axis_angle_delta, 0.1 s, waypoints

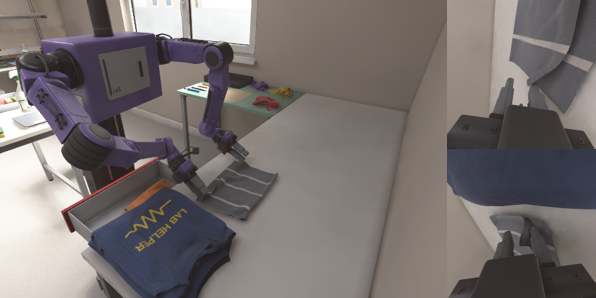R 439 -34 822, 74 -1 -67, -66 19 -73, 32. L 476 251 831, 90 -6 -43, -43 4 -90, 28. Base. Camera 843 -617 1416, -41 76 -50, 88 48 0

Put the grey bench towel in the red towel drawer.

right position: -1.4 0.0 0.0
left position: -2.2 0.2 -0.1; rotation: 0.03 0.93 0.36 0.3
base: 0.0 0.0 0.0
